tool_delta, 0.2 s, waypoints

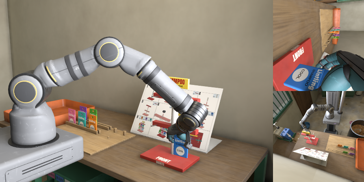R 169 371 933, 42 75 51, -78 0 63, 52, tips 13 7 105, 18 73 105, 3 70 105. Base. Camera 481, 0 19 98, 100 -1 0

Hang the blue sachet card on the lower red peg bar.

R496500502501500502486t501508500i500494500m500500500 B500500500
